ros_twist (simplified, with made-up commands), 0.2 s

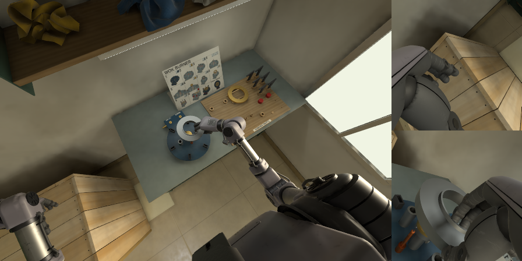R 439 -205 185, 24 22 -95, 70 64 32, 28, tips 15 24 124, 22 68 125, 5 68 125, -12 43 56, -28 40 51. L 410 525 293, -54 22 -81, -84 -14 52, 96, tips 15 12 123, 26 -105 124, 5 -106 125, -16 -106 122, -40 -102 103. Base. Camera 207 -29 943, 31 -19 -93, -53 -85 0

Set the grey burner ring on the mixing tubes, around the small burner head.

right_twist: {linear: {x: 0.000, y: 0.000, z: 0.000}, angular: {x: 0.00, y: 0.00, z: 0.00}}
right_gripper: {position: 0.013}
right_thumb: {thumb_x: 0.000, thumb_y: 0.000, thumb_z: 0.000}
right_index: {index_x: 0.000, index_y: 0.000, index_z: 0.000}
right_middle: {middle_x: 0.000, middle_y: 0.000, middle_z: 0.000}
right_ring: {ring_x: 0.000, ring_y: 0.000, ring_z: 0.000}
right_little: {little_x: 0.000, little_y: 0.000, little_z: 0.000}
left_twist: {linear: {x: 0.000, y: 0.000, z: 0.000}, angular: {x: 0.00, y: 0.00, z: 0.00}}
left_gripper: {position: 0.096}
left_thumb: {thumb_x: 0.000, thumb_y: 0.000, thumb_z: 0.000}
left_index: {index_x: 0.000, index_y: 0.000, index_z: 0.000}
left_middle: {middle_x: 0.000, middle_y: 0.000, middle_z: 0.000}
left_ring: {ring_x: 0.000, ring_y: 0.000, ring_z: 0.000}
left_little: {little_x: 0.000, little_y: 0.000, little_z: 0.000}
cmd_vel: {linear: {x: -0.026, y: 0.120}, angular: {z: 0.00}}
